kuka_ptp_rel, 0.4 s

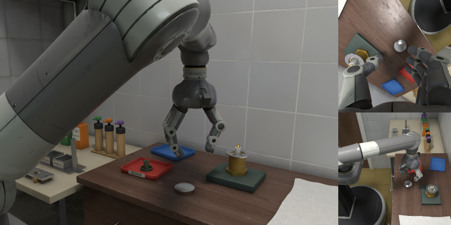R joints 73 48 92 101 -81 102 -140, 549 -116 126, 1 -1 -100, -71 71 -1, 63, tips 0 -44 176, 30 42 178, 0 42 178, -30 42 178. Torso joints 609. Base. Camera -94 -497 369, 80 57 -20, 58 -81 1

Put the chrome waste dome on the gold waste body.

PTP_REL {A1 1.44, A2 3.30, A3 -0.58, A4 7.63, A5 -1.56, A6 -6.05, A7 7.32}
GRIP(63.9)
